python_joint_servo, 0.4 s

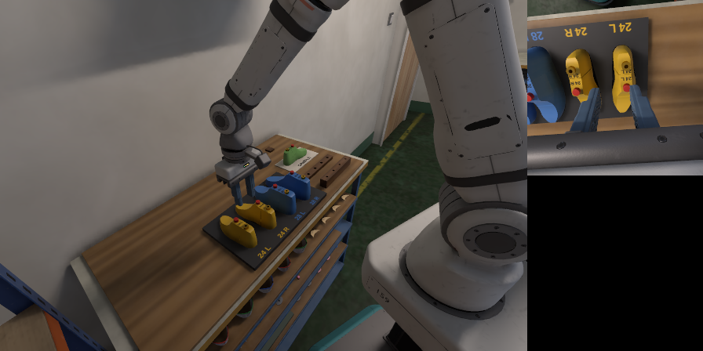R joints 56 21 118 0 41 13, 311 -375 187, 0 0 -100, 94 35 0, 34. Torso joints 574. Base. Camera 462 78 589, -34 -74 -58, -88 47 -8
arm.servo_j([0.984, 0.370, 2.053, 0.007, 0.719, 0.226])
arm.gripper.move(0.034)
torso.move(0.574)
base.move(0.000, 0.000, 0.000)

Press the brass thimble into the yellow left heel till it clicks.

arm.servo_j([0.984, 0.365, 2.047, 0.007, 0.732, 0.226])
